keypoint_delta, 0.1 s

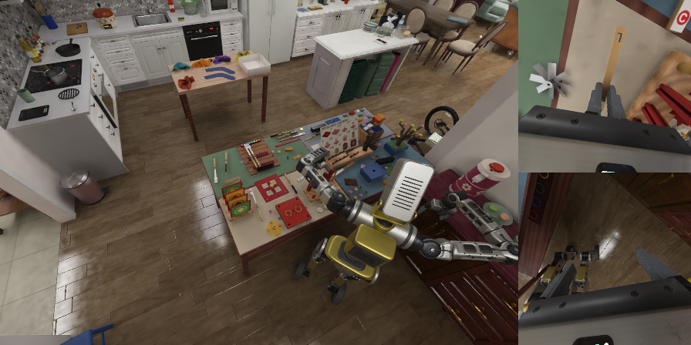R 1046 1145 566, 0 100 1, 95 0 -33, 110. L 476 1337 1035, 0 100 1, 57 1 -82, 11. Base. Camera 1407, 2 80 60, 100 -3 0

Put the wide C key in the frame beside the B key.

R538527505492501466506501532 L503451493494499509505499491 B500500500
